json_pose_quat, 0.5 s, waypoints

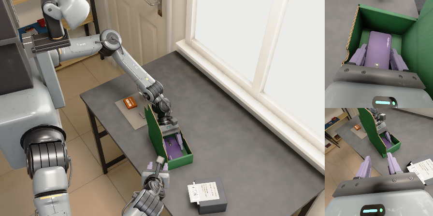R 387 -200 988, 36 77 -53, 90 -43 0, 46. L 518 -19 801, 0 -71 -70, -100 -1 0, 67. Base. Camera 169 -895 2111, 22 64 -74, 94 -34 -1
{"right": {"position": [0.387, -0.200, 0.988], "rotation": [0.259, -0.739, -0.469, -0.409], "gripper": 0.046}, "left": {"position": [0.518, -0.019, 0.801], "rotation": [0.272, 0.655, -0.650, 0.273], "gripper": 0.067}, "base": [0.000, 0.000, 0.000]}

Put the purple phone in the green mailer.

{"left": {"position": [0.518, -0.018, 0.804], "rotation": [0.270, 0.656, -0.650, 0.272], "gripper": 0.080}}
